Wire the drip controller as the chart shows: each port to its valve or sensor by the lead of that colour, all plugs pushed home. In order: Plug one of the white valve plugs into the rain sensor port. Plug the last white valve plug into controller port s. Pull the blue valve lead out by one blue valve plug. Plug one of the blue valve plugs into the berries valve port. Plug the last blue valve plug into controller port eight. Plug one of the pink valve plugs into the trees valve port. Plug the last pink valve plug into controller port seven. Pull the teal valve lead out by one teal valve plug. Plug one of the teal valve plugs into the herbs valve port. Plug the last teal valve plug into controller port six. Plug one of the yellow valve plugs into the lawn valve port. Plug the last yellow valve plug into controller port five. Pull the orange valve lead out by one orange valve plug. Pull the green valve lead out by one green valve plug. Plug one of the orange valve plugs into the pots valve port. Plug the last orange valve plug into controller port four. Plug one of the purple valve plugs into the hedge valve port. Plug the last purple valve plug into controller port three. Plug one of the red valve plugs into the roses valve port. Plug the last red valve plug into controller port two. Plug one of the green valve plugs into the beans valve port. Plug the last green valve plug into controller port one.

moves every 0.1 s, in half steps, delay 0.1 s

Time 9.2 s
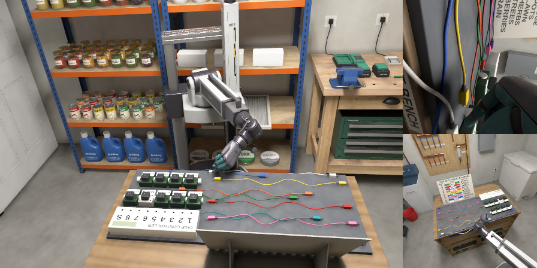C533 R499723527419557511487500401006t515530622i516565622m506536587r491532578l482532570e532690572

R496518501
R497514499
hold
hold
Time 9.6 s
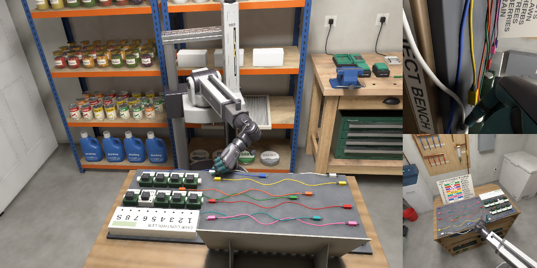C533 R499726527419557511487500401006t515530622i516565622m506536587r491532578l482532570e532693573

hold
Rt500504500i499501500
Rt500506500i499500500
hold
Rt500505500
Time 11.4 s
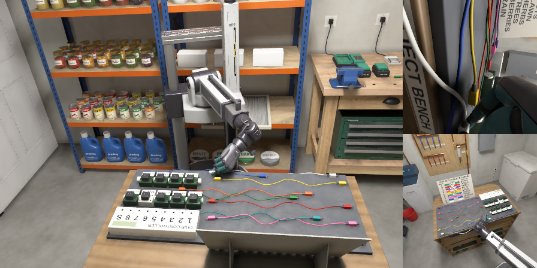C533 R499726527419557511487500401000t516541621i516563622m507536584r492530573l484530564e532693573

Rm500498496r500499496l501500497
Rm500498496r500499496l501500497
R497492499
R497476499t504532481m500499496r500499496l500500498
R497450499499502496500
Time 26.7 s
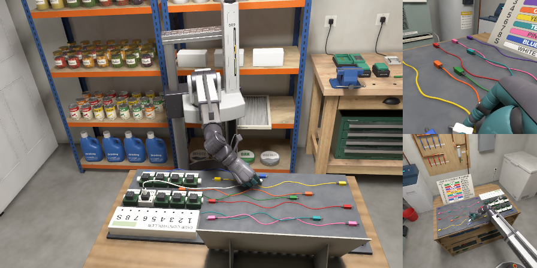C533 R541726507552582524540501408000t517539621i516562622m507533579r492529569l484530559e499687545

Rm500499496r500500496
Rm500499496
R496488499
R489472500m500500496r500500497
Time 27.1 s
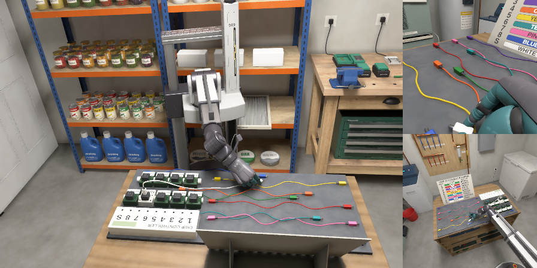C533 R541726507552582524540501408000t517539621i516562622m507532574r492528566l483531557e499687544

R481444500499502503500
R475414502499502509500
R471394502499504515500
R469390503500506519500t502518492i503482495m500500499
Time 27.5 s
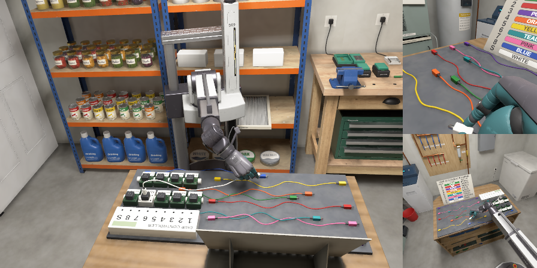C533 R538715507550584523539502408000t517539621i516562622m507532571r492528565l483531557e498677545

R467392503500508523500t503521490i504478493
R467394503498508524500t503524488i504474491
R461396503498508524500t504527485i503471488
R454398502500508523500t505530482i502467485
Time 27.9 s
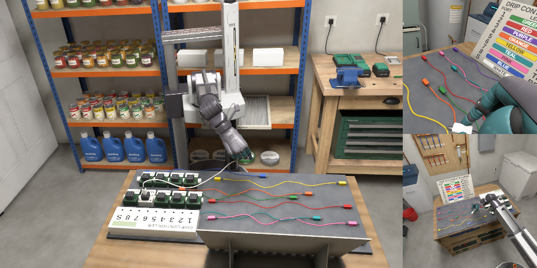C533 R531695508539590520534506406000t516540621i520562623m507532570r492528564l483531557e498653548

R446402502500508523500t507532481i505466484
R439408503501506525500i505467485
R431414503501506525500
R423420504501508525500
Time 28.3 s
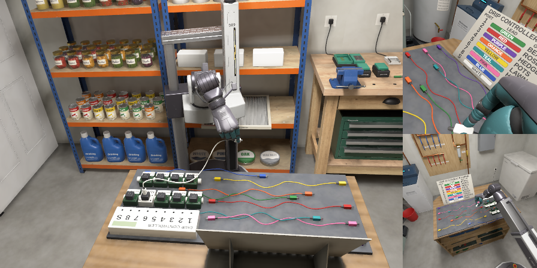C533 R521674508524596517527510404000t515540621i516561622m507532570r492528564l483531557e496632549

R415428505498508524500
R410436505498508524500
R406446504501508525500
R402452505501508525500
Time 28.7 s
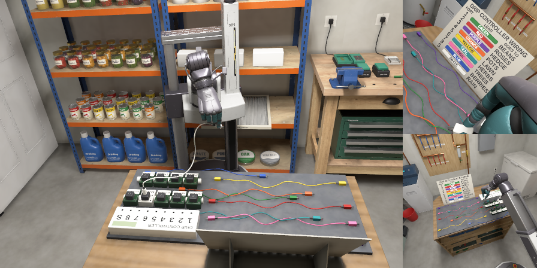C533 R501656510506599514518513402000t515540621i516561622m507532570r492528564l483531557e489616551

R398460505499508526500
R396466505499506526500
R393474504501506525500
R393476504501508525500
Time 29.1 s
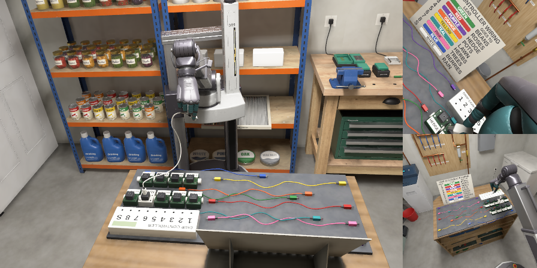C533 R483648511492599513511514402000t515540621i516561622m507532570r492528564l483531557e480607552

R393480504499508526500
R391484505499508526500
R391490503499508526500
R391494503499508526500
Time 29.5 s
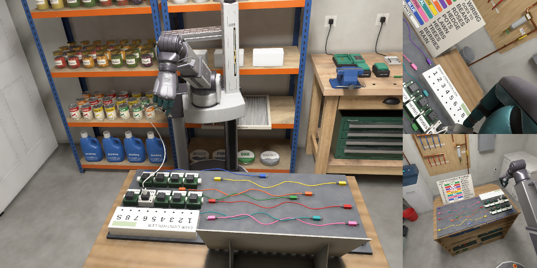C533 R457642512474596514502515401000t515540621i516561622m507532570r492528564l483531557e469603553

R391502503499508526500
R391508503499508526500
R390514501499508526500
R390520501499508526500
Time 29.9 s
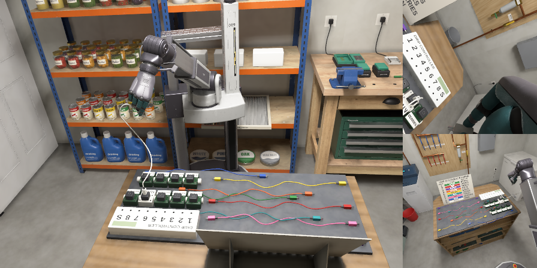C533 R434642513458590515493513401000t515540621i516561622m507532570r492528564l483531557e458605554

R392528501499508526500
R395538497499506526500
R399546490501506525500
R403554479499508526500
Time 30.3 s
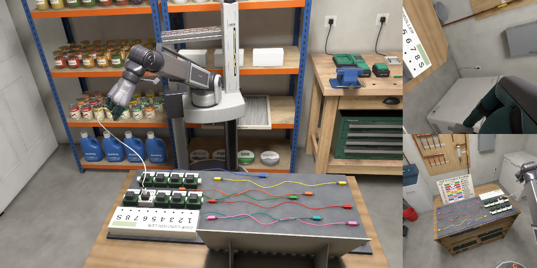C533 R411646514444581516486510402000t515540621i516561622m507532570r492528564l483531557e447613554

R416562462499508526500
R432570446499508526500
R453574428499508526500
R476576415499506526500
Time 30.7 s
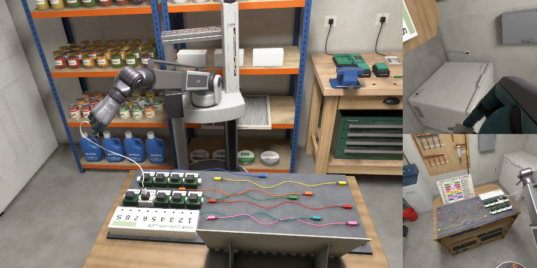C533 R392658507432571520478506403000t515540621i516561622m507532570r492528564l483531557e439627546

R495576408498506524500
R511574407499504520500
R523572409498502513500
R532572412
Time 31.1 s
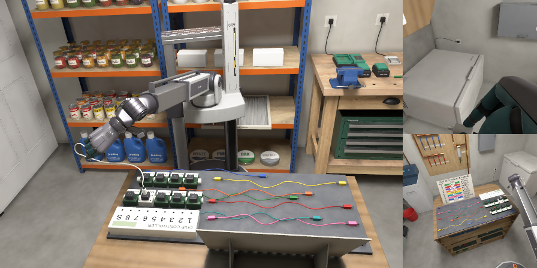C533 R390672489423559523472501404000t515540621i516561622m507532570r492528564l483531557e442645528

R546570422
R564566435
R576562451t507529483i505471488
R582566468t506522489i503479493m500500499r500500498l501500500
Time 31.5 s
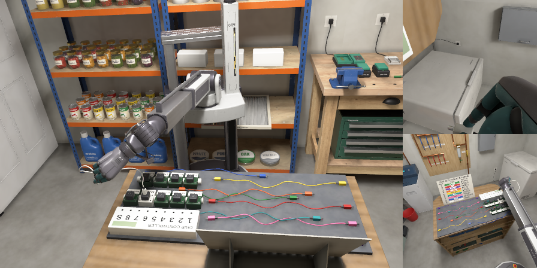C533 R399687473421557523472500404000t515540621i516561622m507532570r492528564l483531557e450659513

R570574483t506523488i503478492
R545580496t505526485i505474490
R520574503t504529483i506471488
R508554504t504532481i507467486l500500501
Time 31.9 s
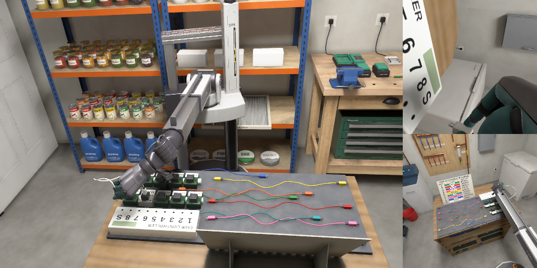C533 R413702469421557523472500404000t519540621i516561622m507532569r492528564l483531556e463672510

R503530503t503531481
R501512502t501524488i504475491
Rt500515493i503483495l500500499
Rt499513495i502486496l501500500
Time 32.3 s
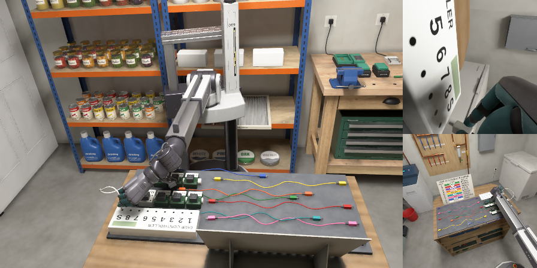C533 R415710470421557522473500404000t519541621i516562622m507532569r492528564l483531556e464679511

Ri500485496
hold
hold
hold
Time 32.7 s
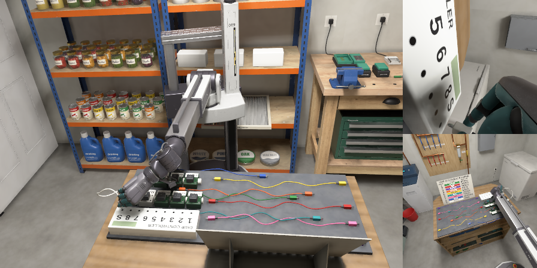C533 R414710470421557522473500404000t518539622i517562622m507532569r492528563l483531556e464679511

R500504500507500502500t501516493i501487496l500500501
R500506500512500504500
R500506500512500504500
R500506500508500504500
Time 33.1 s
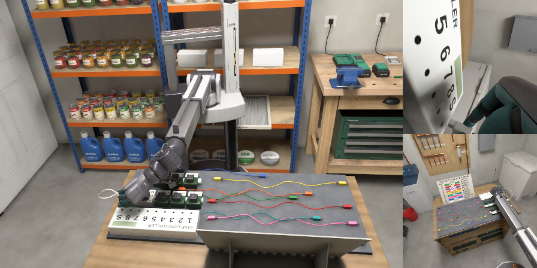C533 R414710470420555525473504404000t517539622i516562622m507532569r492528563l483531556e464679509

R500506500
R500506500
R500506500
R500508500t500514494i502485496m500500501
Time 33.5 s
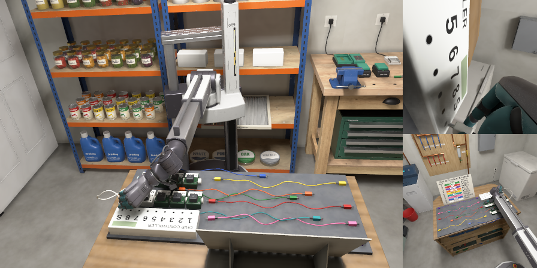C533 R414711470419553527473507404000t517540621i516562622m507532569r492528563l483531556e464680509

R498508501
R498508501
R498508501
Rt502517492i503481494l501500501
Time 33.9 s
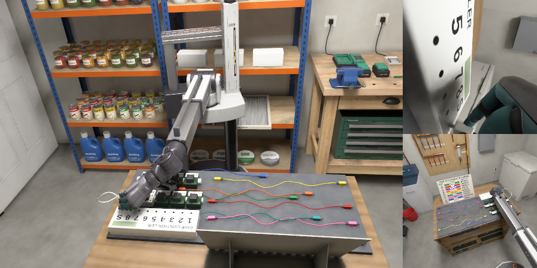C533 R414713470419553527473506404000t516540621i516563622m507532570r492528563l483531556e464682509

R498506501t503521490i504477493
Rt504524487i505473490
Rt504526485i505470488
Rt504529483i506466486
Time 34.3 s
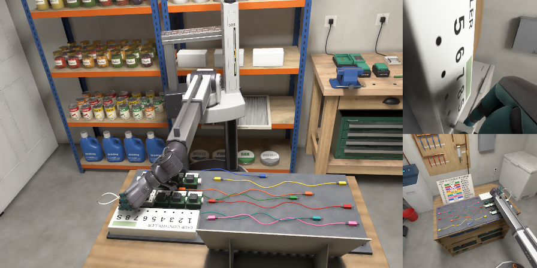C533 R414713470419553526473506404000t516541621i516563622m507532570r492528563l483531556e464682509

Rt505530482i507465485
Ri506465484
hold
hold
